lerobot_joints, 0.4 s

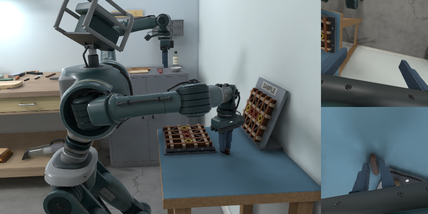R joints 100 20 -106 84 101 -79 -61, 502 -68 27, 0 -1 -100, -84 -54 0, 21. L joints 14 129 7 107 133 -98 18, 307 394 281, 0 0 -100, 0 100 0, 110. Torso joints 325. Base. Camera 235 -1035 491, 3 96 -29, 100 -4 -3
{"right_j1.pos": 100.3, "right_j2.pos": 20.0, "right_j3.pos": -105.6, "right_j4.pos": 84.0, "right_j5.pos": 100.9, "right_j6.pos": -79.5, "right_j7.pos": -60.8, "right_grip.pos": 19, "left_j1.pos": 14.4, "left_j2.pos": 128.7, "left_j3.pos": 6.5, "left_j4.pos": 107.4, "left_j5.pos": 133.1, "left_j6.pos": -97.8, "left_j7.pos": 17.8, "left_grip.pos": 100, "t1.pos": 324.8, "forward.pos": 0.0, "left.pos": 0.0, "turn_left.pos": 0.0}

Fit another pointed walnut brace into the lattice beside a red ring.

{"right_j1.pos": 100.2, "right_j2.pos": 19.9, "right_j3.pos": -105.7, "right_j4.pos": 84.0, "right_j5.pos": 100.8, "right_j6.pos": -79.4, "right_j7.pos": -60.7, "right_grip.pos": 0, "left_j1.pos": 14.4, "left_j2.pos": 128.7, "left_j3.pos": 6.5, "left_j4.pos": 107.4, "left_j5.pos": 133.1, "left_j6.pos": -97.8, "left_j7.pos": 17.8, "left_grip.pos": 100, "t1.pos": 324.8, "forward.pos": 0.0, "left.pos": -0.2, "turn_left.pos": 0.0}
